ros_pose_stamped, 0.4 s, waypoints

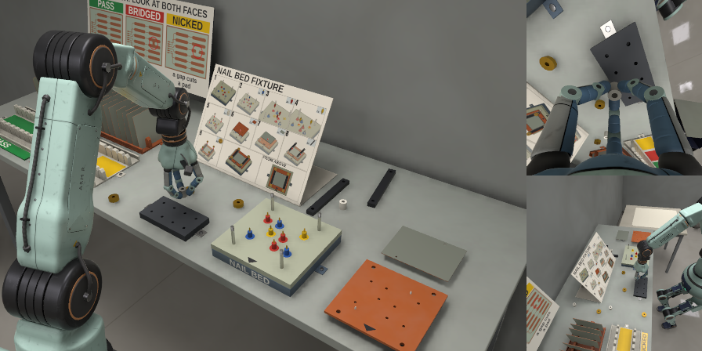R 438 36 92, 1 0 -100, -29 96 0, 14, tips 0 -15 146, 13 7 146, -14 8 146. Base. Camera -463 -574 853, 76 32 -56, 37 -93 -4
pose: {position: {x: 0.4378, y: 0.0361, z: 0.0916}, orientation: {x: -0.149, y: 0.989, z: 0.000, w: 0.005}}
gripper: {position: 0.0140}
thumb: {thumb_x: 0.0000, thumb_y: -0.0145, thumb_z: 0.1456}
index: {index_x: 0.0126, index_y: 0.0071, index_z: 0.1463}
middle: {middle_x: -0.0140, middle_y: 0.0080, middle_z: 0.1458}
base: {forward: 0.0000, left: 0.0000, turn_left: 0.000}

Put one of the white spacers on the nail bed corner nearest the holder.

pose: {position: {x: 0.3738, y: -0.0941, z: 0.1265}, orientation: {x: -0.149, y: 0.989, z: -0.002, w: 0.001}}
gripper: {position: 0.0004}
thumb: {thumb_x: 0.0000, thumb_y: -0.0049, thumb_z: 0.1407}
index: {index_x: -0.0007, index_y: -0.0010, index_z: 0.1390}
middle: {middle_x: -0.0012, middle_y: 0.0008, middle_z: 0.1389}
